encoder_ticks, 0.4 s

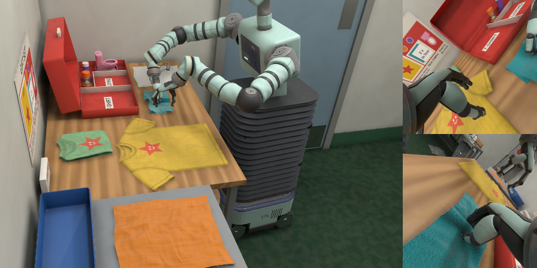R joints 69 51 -59 91 113 -65 -21, 534 -94 792, 0 1 -100, 12 99 1, 16, tips 14 28 102, 18 54 104, 3 58 104. L joints 75 55 -54 110 79 -90 81, 568 119 892, 0 0 -100, -96 26 0, 54, tips 12 -6 104, 18 -73 106, 3 -73 105. Torso joints 170. Base. Camera 985 1469 1671, -34 -77 -55, -93 36 7
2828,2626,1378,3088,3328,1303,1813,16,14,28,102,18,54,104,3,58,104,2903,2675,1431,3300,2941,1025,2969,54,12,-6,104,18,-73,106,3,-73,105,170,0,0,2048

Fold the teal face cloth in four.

2827,2626,1377,3086,3328,1303,1812,2,14,37,101,18,47,103,3,52,104,2904,2674,1431,3300,2941,1025,2969,54,13,-6,104,18,-73,106,4,-73,106,170,0,0,2048
